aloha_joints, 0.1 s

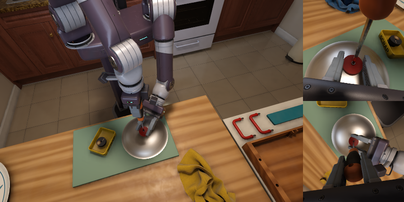R joints -11 23 28 88 0 42 -45, 466 -112 231, 0 0 -100, -83 56 0, 32. L joints -23 39 76 48 137 47 13, 470 -108 69, 44 -74 -51, -86 -52 0, 40. Torso joints 769. Base. Camera 768 -190 693, -54 24 -81, 47 88 -5
[-0.403, 0.688, 1.329, 0.846, 2.384, 0.821, 0.218, 0.43, -0.189, 0.393, 0.482, 1.536, 0.001, 0.728, -0.790, 0.34, 0.769, 0.000, 0.000, 0.000]

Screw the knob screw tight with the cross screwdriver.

[-0.405, 0.690, 1.330, 0.844, 2.387, 0.817, 0.213, 0.32, -0.189, 0.392, 0.485, 1.539, 0.005, 0.720, -0.306, 0.00, 0.768, 0.000, 0.000, 0.000]
